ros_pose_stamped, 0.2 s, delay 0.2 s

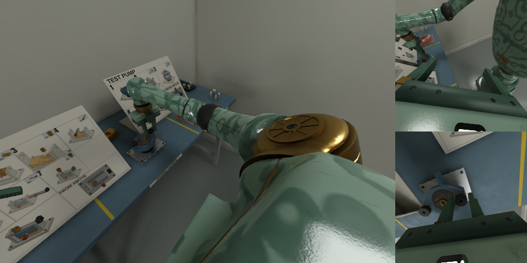R 567 -352 84, 0 0 -100, -13 -99 0, 33. L 382 53 278, -29 -84 -46, -81 47 -35, 110. Base. Camera 102 -68 552, 42 -59 -69, -82 -58 0
right_pose: {position: {x: 0.5668, y: -0.3517, z: 0.0840}, orientation: {x: -0.998, y: 0.063, z: 0.000, w: 0.001}}
right_gripper: {position: 0.0331}
left_pose: {position: {x: 0.3818, y: 0.0535, z: 0.2782}, orientation: {x: 0.347, y: -0.782, z: 0.380, w: 0.352}}
left_gripper: {position: 0.1100}
base: {forward: 0.0000, left: 0.0000, turn_left: 0.000}

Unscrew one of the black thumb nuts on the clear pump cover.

right_pose: {position: {x: 0.5668, y: -0.3514, z: 0.0837}, orientation: {x: -0.864, y: 0.504, z: -0.001, w: 0.000}}
left_pose: {position: {x: 0.3818, y: 0.0534, z: 0.2785}, orientation: {x: 0.347, y: -0.782, z: 0.380, w: 0.352}}
base: {forward: 0.0000, left: 0.0001, turn_left: 0.000}
